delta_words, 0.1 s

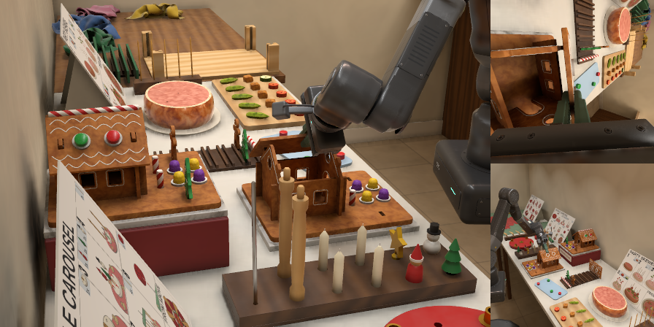R 112 438 1108, -19 64 74, -17 -77 62, 6. Base. Camera 580, 0 40 91, 100 0 0

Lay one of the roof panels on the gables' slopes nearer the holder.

R right 1 down 5 near 3 open 1 B500500500
